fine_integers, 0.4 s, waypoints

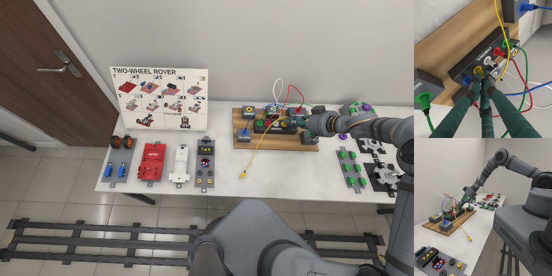R 564 280 90, 11 64 -76, -83 48 29, 9. Base. Camera -20 214 781, 31 34 -89, 74 -68 0
56440,27971,9009,-11930,23228,7759,910,0,0,0

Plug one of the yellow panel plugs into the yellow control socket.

56402,27925,8005,-12006,23377,7643,0,-10,13,-1
